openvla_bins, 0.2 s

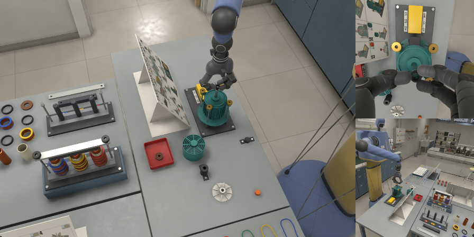R 169 -134 1433, 3 55 84, 97 -23 12, 9, tips 0 -18 159, 15 14 160, -15 14 160. Base. Camera 1357, 0 -56 -83

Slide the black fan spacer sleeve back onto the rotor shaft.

128 133 133 128 128 128 11 128 128 128 128 128 128 128 128 128 128 128 128
